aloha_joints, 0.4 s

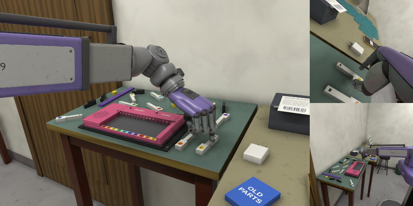R joints 18 79 91 -46 -79 95, 566 -311 898, -3 -13 -99, -23 -96 14, 11, tips 15 26 122, 15 69 123, 6 36 87, -9 31 78, -18 32 70. Torso joints 694. Base. Camera 31 -453 1214, 83 42 -37, 43 -90 -7
[0.315, 1.373, 0.091, -0.800, -1.375, 1.654, 0.12, 0.015, 0.026, 0.122, 0.015, 0.069, 0.123, 0.006, 0.036, 0.087, -0.009, 0.031, 0.078, -0.018, 0.032, 0.070, 0.694, 0.000, 0.000, 0.000]

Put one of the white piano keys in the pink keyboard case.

[0.314, 1.340, 0.095, -0.805, -1.359, 1.678, 0.12, 0.015, 0.026, 0.122, 0.015, 0.069, 0.123, 0.006, 0.036, 0.087, -0.009, 0.031, 0.077, -0.018, 0.033, 0.070, 0.694, 0.000, 0.000, 0.000]
